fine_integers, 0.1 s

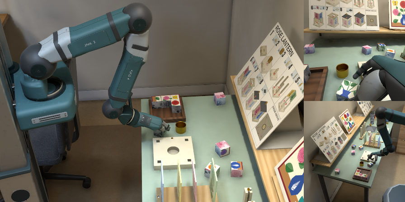R 451 6 47, 42 44 -79, 73 -69 0, 36, tips 15 12 125, 15 82 126, 6 43 74. Base. Camera 107 -1202 1129, 20 77 -60, 96 -29 -4
45130,622,4671,-25285,-10895,-8683,3616,1521,1165,12460,1491,8222,12565,649,4341,7435,0,0,0

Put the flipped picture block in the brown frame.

45485,1008,4076,-25188,-11069,-8622,3608,1518,1127,12461,1495,8259,12566,650,4345,7394,19,22,3
